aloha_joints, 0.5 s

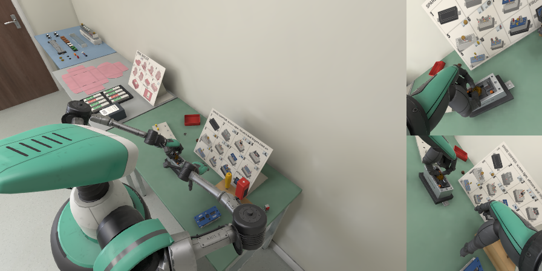R joints 87 23 -105 114 -139 63 -103, 395 72 134, 0 0 -100, 88 48 0, 96, tips 15 -12 123, 21 106 124, 4 106 125, -13 107 122, -28 104 102. L joints 85 80 -114 121 36 -41 71, 425 284 83, 0 -9 -100, -100 -2 0, 3, tips 18 -33 107, 18 -58 108, 6 -45 62, -10 -42 56, -22 -42 51. Torso joints 370. Base. Camera 26 -442 1036, 45 55 -70, 77 -64 -1
[1.487, 1.388, -1.995, 2.109, 0.623, -0.713, 1.247, 0.03, 0.018, -0.033, 0.107, 0.018, -0.058, 0.108, 0.006, -0.045, 0.062, -0.010, -0.042, 0.056, -0.022, -0.042, 0.051, 1.510, 0.407, -1.839, 1.988, -2.422, 1.104, -1.789, 1.00, 0.015, -0.012, 0.123, 0.021, 0.106, 0.124, 0.004, 0.106, 0.125, -0.013, 0.107, 0.122, -0.028, 0.104, 0.102, 0.370, 0.000, 0.000, 0.000]

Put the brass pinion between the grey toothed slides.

[1.458, 1.372, -1.999, 2.087, 0.581, -0.693, 1.282, 0.00, 0.018, -0.038, 0.104, 0.020, -0.052, 0.105, 0.006, -0.044, 0.063, -0.010, -0.042, 0.057, -0.021, -0.041, 0.051, 1.510, 0.407, -1.839, 1.988, -2.422, 1.105, -1.789, 1.00, 0.015, -0.012, 0.123, 0.021, 0.106, 0.124, 0.004, 0.106, 0.125, -0.013, 0.107, 0.122, -0.028, 0.104, 0.102, 0.370, 0.000, 0.000, 0.000]
